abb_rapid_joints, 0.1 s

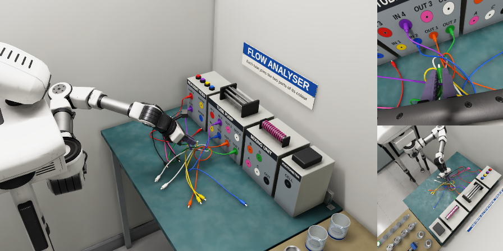R joints -80 102 81 134 112 60 -58, 728 47 121, 70 -8 -71, -13 -99 -1, 10. Torso joints 572. Base. Camera 149 -954 1028, 40 71 -58, 87 -49 0
MoveAbsJ [-79.9,102.2,81.0,133.9,112.1,60.1,-57.7], vmax, fine, tool0;
g_MoveTo 10.0;
Set_torso [572.2];
Set_base [0.0,0.0,0.0];

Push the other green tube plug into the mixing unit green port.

MoveAbsJ [-68.0,105.0,80.7,132.3,114.1,66.8,-69.5], vmax, fine, tool0;
g_MoveTo 0.3;
Set_base [-0.1,0.0,0.0];
